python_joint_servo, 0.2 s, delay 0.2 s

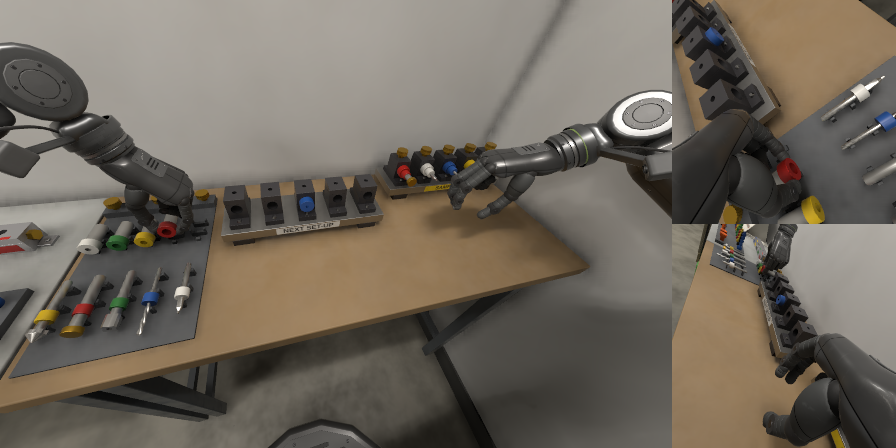R joints 94 84 -58 95 134 -81 -46, 457 -366 97, 0 28 -96, 44 86 25, 40, tips 15 19 125, 23 74 125, 6 75 125, -10 40 66, -21 39 60. L joints 118 41 -88 86 112 -87 -43, 549 180 50, 0 31 -95, 0 95 31, 10, tips 15 -29 124, 15 -64 125, 7 -44 65, -10 -41 57, -21 -41 52. Torso joints 118. Base. Head -15 31. Camera 218 -24 361, 66 -22 -72, -24 -97 7
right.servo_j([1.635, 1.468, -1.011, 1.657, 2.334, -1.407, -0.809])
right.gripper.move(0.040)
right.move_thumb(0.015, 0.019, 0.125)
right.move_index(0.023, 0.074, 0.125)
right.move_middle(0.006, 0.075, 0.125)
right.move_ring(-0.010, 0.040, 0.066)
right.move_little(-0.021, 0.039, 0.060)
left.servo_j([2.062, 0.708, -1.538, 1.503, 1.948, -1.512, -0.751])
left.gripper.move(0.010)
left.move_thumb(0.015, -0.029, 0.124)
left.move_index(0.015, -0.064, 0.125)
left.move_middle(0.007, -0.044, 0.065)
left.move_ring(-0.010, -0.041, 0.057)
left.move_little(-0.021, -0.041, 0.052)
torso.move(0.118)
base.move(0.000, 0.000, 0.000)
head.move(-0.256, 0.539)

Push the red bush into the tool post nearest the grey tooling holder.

right.servo_j([1.630, 1.466, -1.014, 1.656, 2.333, -1.404, -0.812])
right.move_index(0.024, 0.074, 0.125)
right.move_ring(-0.009, 0.040, 0.066)
right.move_little(-0.021, 0.039, 0.059)
left.servo_j([2.113, 0.704, -1.512, 1.727, 1.987, -1.421, -0.532])
left.gripper.move(0.000)
left.move_thumb(0.017, -0.050, 0.117)
left.move_index(0.018, -0.043, 0.118)
left.move_middle(0.007, -0.045, 0.063)
left.move_ring(-0.011, -0.042, 0.056)
left.move_little(-0.021, -0.041, 0.051)
torso.move(0.120)
